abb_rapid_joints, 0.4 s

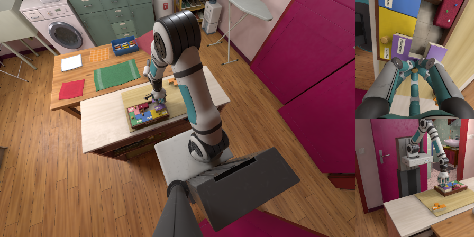R joints -10 34 116 0 30 50, 525 80 101, 1 0 -100, 75 -66 0, 9, tips 0 -13 145, 12 -4 145, 7 10 145, -8 10 145, -13 -4 145. Torso joints 745. Base. Camera -1 163 869, 40 -17 -90, -40 -92 0
MoveAbsJ [-9.5,34.0,115.6,0.5,29.9,50.2], vmax, fine, tool0;
g_MoveTo 9.5;
Set_thumb [0.0,-12.9,145.1];
Set_index [11.9,-4.3,144.9];
Set_middle [7.5,10.2,144.9];
Set_ring [-7.6,10.2,144.7];
Set_little [-12.5,-3.8,144.9];
Set_torso [744.6];
Set_base [0.0,0.0,0.0];

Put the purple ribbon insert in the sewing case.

MoveAbsJ [-9.5,35.5,115.2,0.5,28.7,50.2], vmax, fine, tool0;
g_MoveTo 0.0;
Set_thumb [0.0,3.2,135.0];
Set_index [-11.1,4.7,127.9];
Set_middle [-5.5,-8.8,128.9];
Set_ring [5.4,-8.8,129.7];
Set_little [11.5,3.2,127.9];
Set_base [0.0,0.2,0.0];
